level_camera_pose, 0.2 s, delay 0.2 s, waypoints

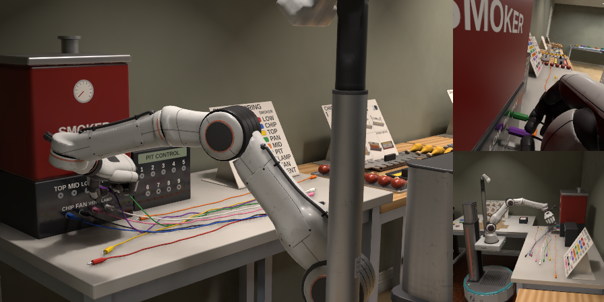R -314 430 1656, -16 82 55, 72 -28 63, 0, tips 24 53 155, 26 79 157, 9 62 105, -14 57 94, -30 55 84. Base. Camera 522, 0 18 98, 100 0 0
R422607664484582555572472563000t500500500i500500500m500500500r500500500l500500500 B500500500

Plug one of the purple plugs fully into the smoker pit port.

R422607664483582555572472564001t502515492i503483490m500500493r500500494l501501495 B500501500
